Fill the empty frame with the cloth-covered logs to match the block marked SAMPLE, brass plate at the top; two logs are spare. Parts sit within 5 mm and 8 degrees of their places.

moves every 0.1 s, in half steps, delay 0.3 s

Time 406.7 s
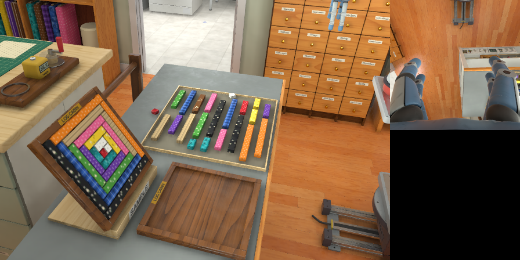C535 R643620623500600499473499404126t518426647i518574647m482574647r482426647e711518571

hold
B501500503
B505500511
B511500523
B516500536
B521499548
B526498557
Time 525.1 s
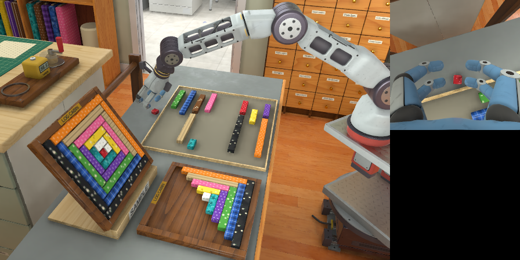C535 R455675547463590523551499586036t518474630i518526630m482526630r482474630e569592531

R502520501i500495500m500495500r500505500
Rt500502500i500495500m500495500r500505500
R500502500t500503500i500495500m500495500r500505500
Rt500503500i500495500m500495500r500505500
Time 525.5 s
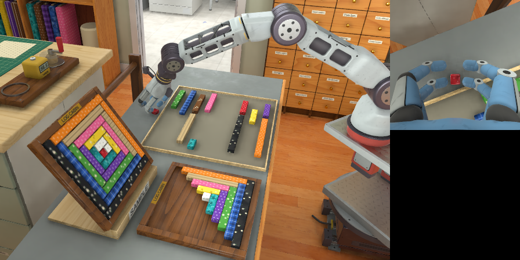C535 R457681548465590525559500581026t518479630i518521630m482521630r482479630e569593530

Rt500504500i500495500m500495500r500505500
Rt500504500i500495500m500501500r500500499
Rt500504500i500495500m500500499r500500499
Rt500504500i500495500m500500499
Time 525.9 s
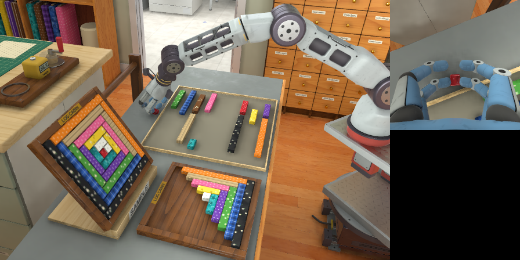C535 R457682548465590525559500581016t518482630i518514630m482516631r482484631e569594530

Rt500504500i500495500
Rt500504500i500495500
Rt500504500
Rt500503500
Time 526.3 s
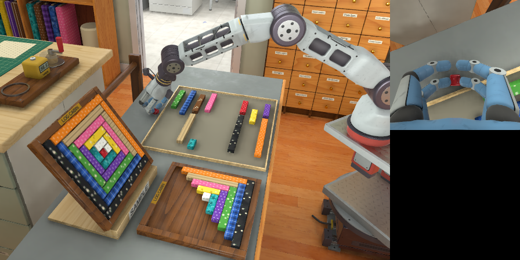C535 R457682548465590525559500581006t518487631i518509630m482516631r482484631e569594530

Rt500504500
Rt500504500
Rt500504500
Rt500500498i500496497m500497498r500503498
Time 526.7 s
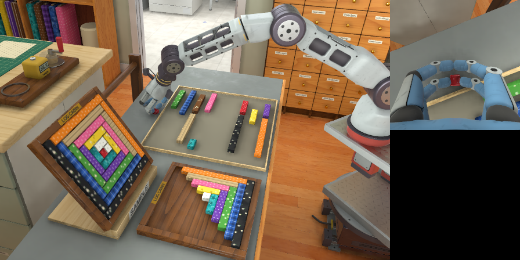C535 R457682548465590525559500581000t518491631i518505631m482516631r482484631e569594530

Rt500500498
R500492500t500501498i500494498m500495499r500504499
R501480498
R503460486
R509446471500498500500i500496498m500496498r500505498
R518448442502494501500
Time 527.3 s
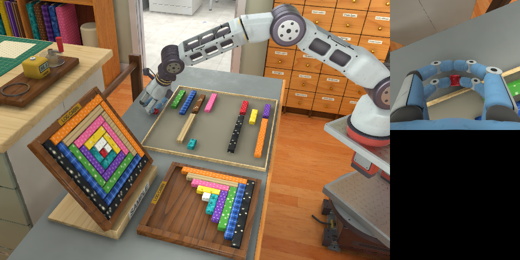C535 R457682548465590525559500581000t518492630i518505630m482516630r482484630e569593530

R528462415500492500500
R535476396500492500500i500497498
R537486392500492500500
R537496390500492500500t500502499
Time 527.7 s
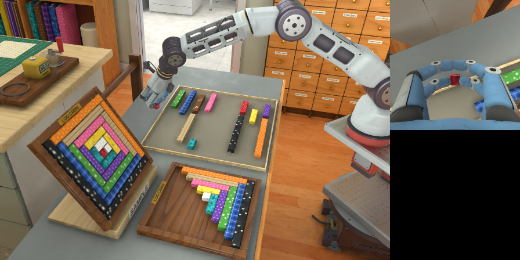C535 R459672543464590525557500582000t518492631i518504631m482516631r482484631e572587527

R537500392500492500500
R537500392500492500500t500501499
R537500392500490500500
R537502392498490499500i500498498
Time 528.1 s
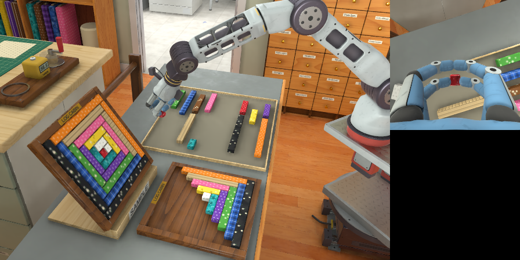C535 R466669521462590523553500585000t518492631i518504631m482516631r482484631e578579518

R537500392498492499500
R537500392501492498500
R537500392501492498500
R536502394498490499500
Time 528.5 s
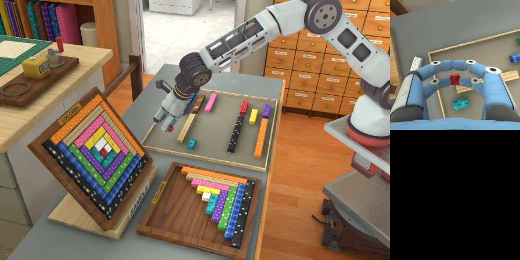C535 R474669499461590521547500588000t518491631i518504631m482516631r482484631e583575508

R536500394498490499500
R537500392500492500500t500501499
R535500391500492500500
R537500392500492500500
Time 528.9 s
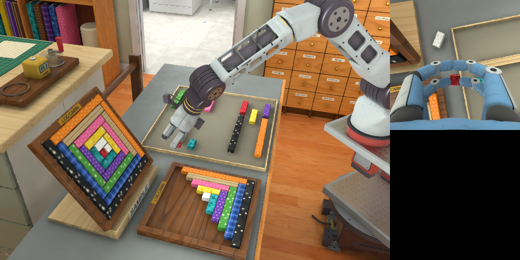C535 R482669477460590519542500591000t518491631i518504630m482516631r482484631e587574498

R536502394500492500500
R537504392500490500500
R536506394498490499500
R533508402498492499500
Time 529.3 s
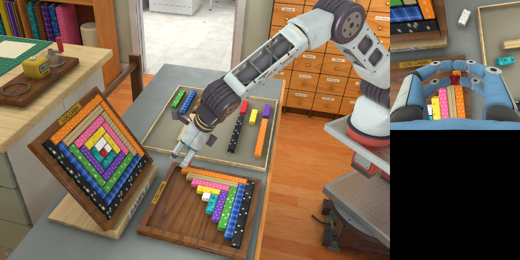C535 R489669456459590516536500593000t518491630i518504630m482516631r482484631e591575488

R527512417500494500500
R518514442
R511516467500496500500
R505512487
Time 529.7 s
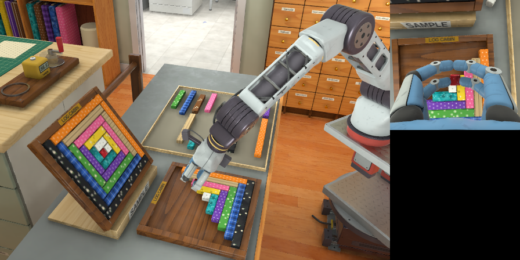C535 R498670432458590514530500595000t518491630i518504630m482516631r482484631e594580476

R501506494
R501502498
hold
R500500500
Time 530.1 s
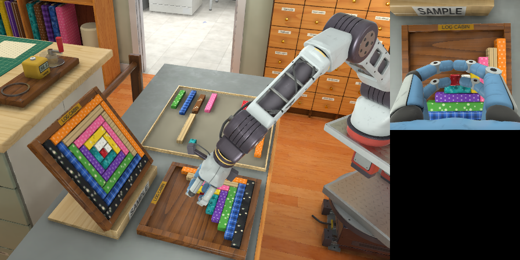C535 R500673426458590513528499596000t518491630i518504630m482516631r482484631e595582473

hold
Rt500502499
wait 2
R503506504
R503514506498502499500
R503518506
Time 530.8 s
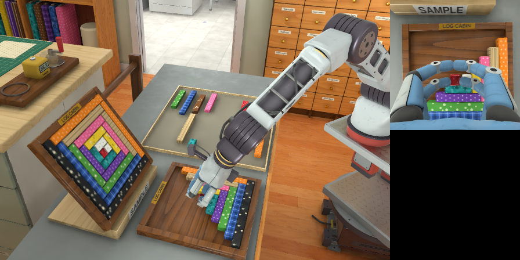C535 R500673426458590513528500596000t518492630i518504630m482516631r482484631e595582473

R503518504
R504516502
R504512502
R505506503t500501499
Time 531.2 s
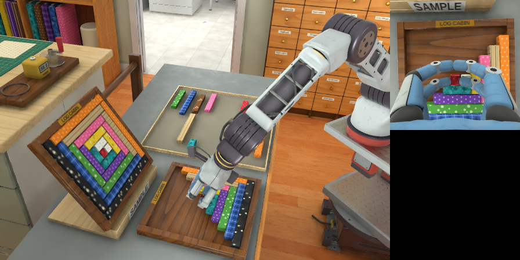C535 R500676427458590512529500596000t518492630i518504630m482516631r482484631e594582473

R507502504
hold
R502502501
hold
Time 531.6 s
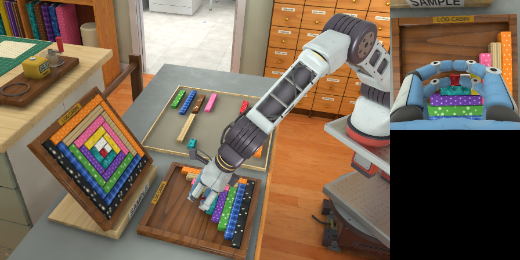C535 R501678427458590512529500596000t518491630i518504630m482516631r482484631e594582473

hold
hold
Rt500499499i500500499m500498498r500503498
R503500499t500490501i500512501m500505499r500496499
Rt500480501i500524501m500513500r500488499
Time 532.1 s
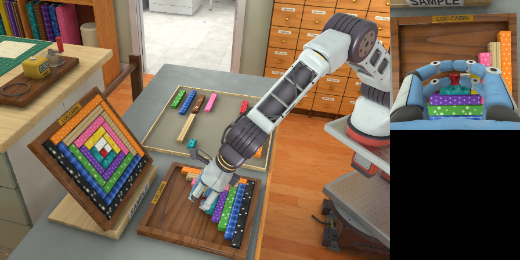C535 R501678427458590512529500596000t518491630i518504630m482515631r482484631e595582474

R502494501t500479502i500525501m500515501r500486500
R499484502
R499474506499496502500
R495466525501488503500
R494462549503476504500t500501500
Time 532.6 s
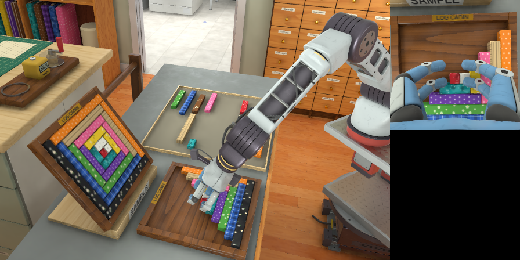C535 R502678427458590513529500596034t518473631i518524631m482525631r482474631e595581474

R485468569503468504500t500502499
R478478577502462505500
R470490579500460504500
R466492577499460506500
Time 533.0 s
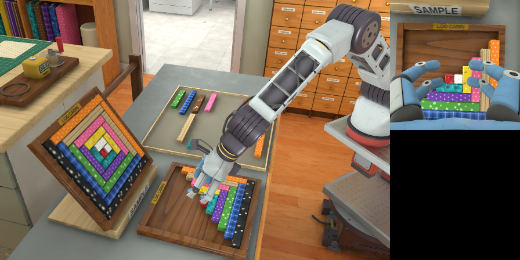C535 R501671434455589508518500598047t518468632i518531631m482530631r482469631e598573481

R457498574499460506500
R452498570499460506500
R444500568500460504500
R438498566500460504500
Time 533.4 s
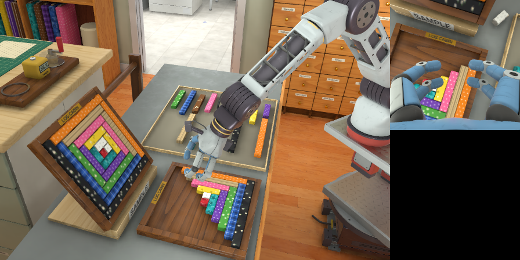C535 R495669447452587497493500600046t518469631i518532631m482530631r482469631e597568491

R428500565499460506500
R422502562499460506500
R417504559499460506500
R413510555497460505500
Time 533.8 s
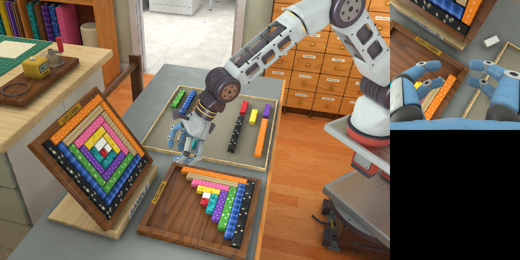C535 R484668460452586482466500594046t518469631i518532631m482530631r482469631e592568501

R414516548497464505500
R424522538497468505500
R450522525498478504500
R473520512499488502500
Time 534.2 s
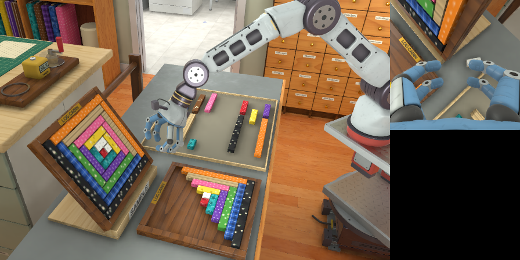C535 R465669473456583466439500579046t518469631i518532631m482530631r482469631e577582512

R489512503
R495508502
R499504502
hold
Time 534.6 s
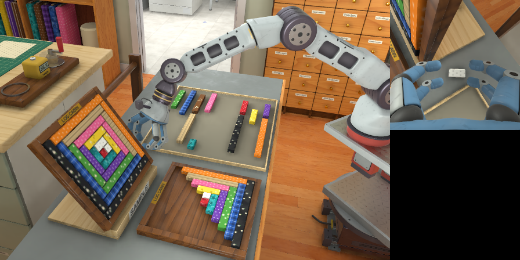C535 R456673477460582459429500570046t518469631i518532631m482530631r482469631e571591515

hold
hold
hold
R496514495496504503500
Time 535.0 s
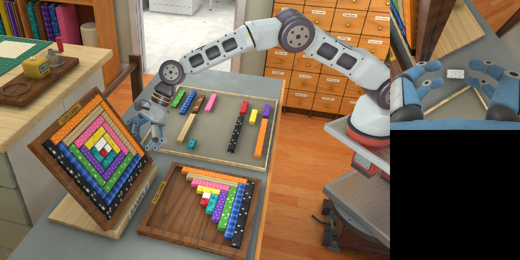C535 R455674478459582459429499570046t518469631i518532631m482530631r482469631e570592515

R490530492494508503500
R492538493
R496530498
R498518499
R498510499
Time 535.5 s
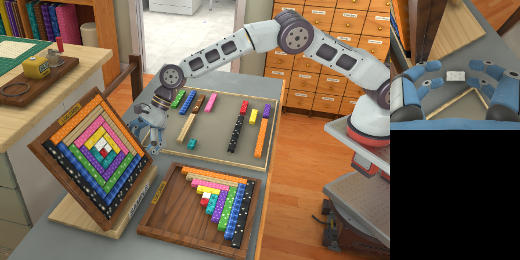C535 R454678477457580459431500572046t518469631i518532631m482530631r482469631e569593515

hold
hold
Rt500502500i500497500m500496500r500504500
R501500498501502503500t500505500i500496500m500495500r500505500
Rt500506500m500495500r500505500
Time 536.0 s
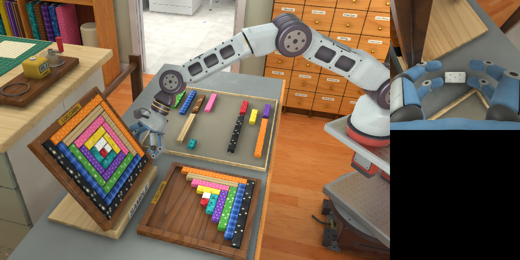C535 R454681477457580458431501572046t518469631i518532631m482530631r482469631e568596515

Rt500505500i500494500m500495500r500505500
Ri500494500m500495500r500505500
Rt500502500i500495500m500500499r500501500
Ri500494499r500500499
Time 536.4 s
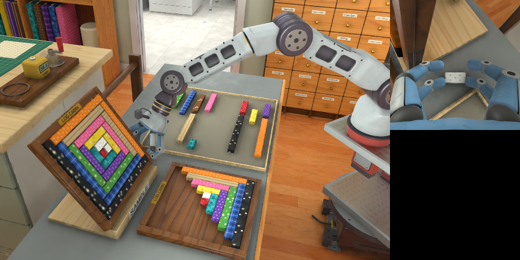C535 R454681476456580459432500573036t518475631i518527631m482526631r482474631e569595515

Rt500502500i500494500
R500502500t500503500i500495500
Rt500503500i500495500
R500502500t500503500i500495500
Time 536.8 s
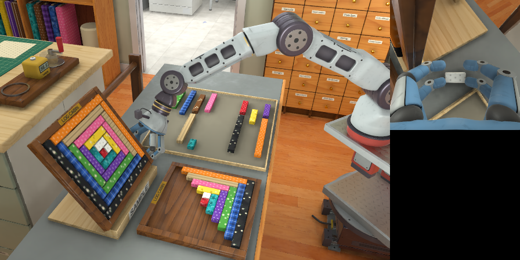C535 R454681476456580459432500573028t518477631i518521631m482526631r482474631e569595515

Ri500495499
Rt500502500i500495500
Rt500503499i500495500
Ri500495500
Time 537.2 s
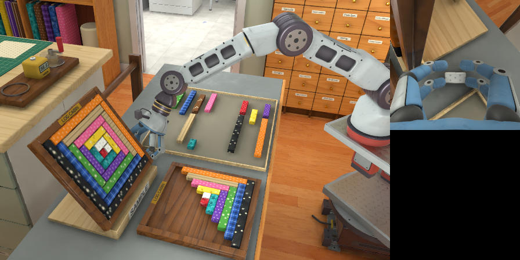C535 R454681476456580459432500573017t518481631i518514631m482526630r482474630e569595515

Rt500502500i500495500
Rt500502500i500495500
Rt500502500i500496500
Rt500502500
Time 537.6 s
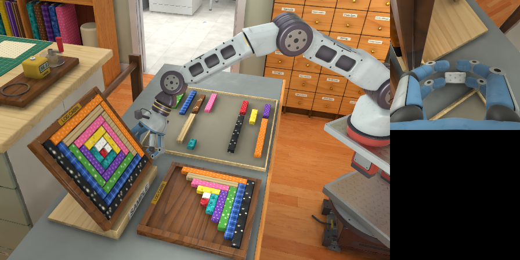C535 R454681476456580459432500573008t518484630i518508631m482526630r482474630e569595515

Rt500502500
Rt500502500
Rt500502500
Rt500502500
Rt500502500
Rt500502500
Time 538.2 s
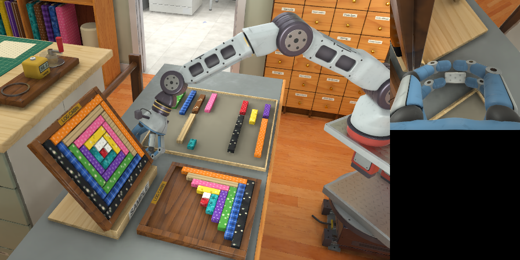C535 R454681476456580459432500573001t518487631i518504631m482526630r482474630e569595515

Rt500502500
Rt500502500
Rt500502500
Rt500502500
Rt500502500
Rt500502500
Rt500503499
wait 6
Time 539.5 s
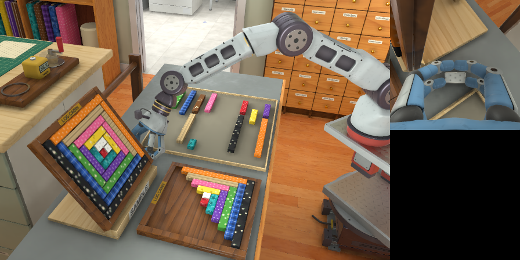C535 R454681476456580459432500573000t518493631i518506631m482526630r482474630e569595515

Rt500497499
Rt500499498i500496497m500497499r500503499
hold
Rt500503498i500494497m500494498r500506498
Rt500502500i500497499m500496499r500504499
Rt500501500i500498499m500497499r500503499
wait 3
R499490502
R504476500498500499500
R524456497498506499500
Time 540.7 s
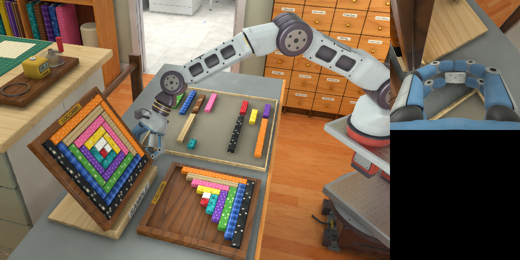C535 R454681476456580459432500573000t518491630i518504630m482526630r482474630e569595515

R549448490501514498500
R580450480503522499500
R601466471502530496500
R609478464502534496500
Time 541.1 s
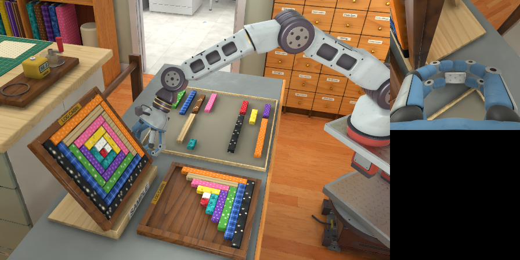C535 R456677476456580459433501574000t518491630i518504630m482526630r482474630e571591515

R603486458502536496500
R587492459502534496500
R568496460502530496500
R556500460500528496500
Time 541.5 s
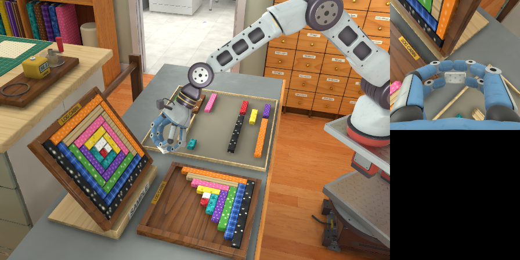C535 R474669472450581469448500586000t518491630i518504630m482526630r482474630e586572510

R550500455500530496500
R543500451500530496500
R538502443500534496500
R531502435500538496500
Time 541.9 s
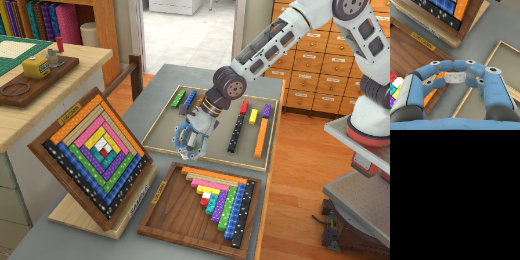C535 R491668463446582483471500596000t518491630i518504630m482526630r482474630e598563501

R521502425500540496500
R507504417500542496500
R496506416499540497500
R487512420499536497500
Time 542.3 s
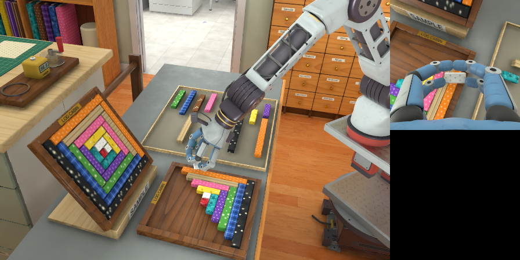C535 R498669451446584497495500600000t518491630i518504630m482526630r482474630e601565491

R485514437499528497500
R487514457501518498500
R492512477500510500500
R494508490
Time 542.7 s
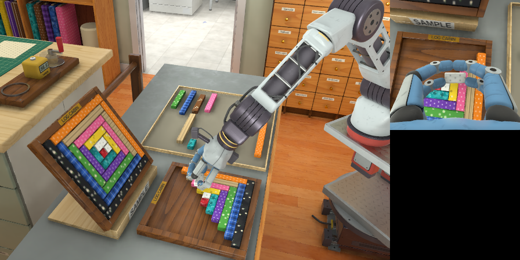C535 R498670437449585509519500598000t518491630i518504630m482526630r482474630e598573481

R497504496
hold
hold
hold
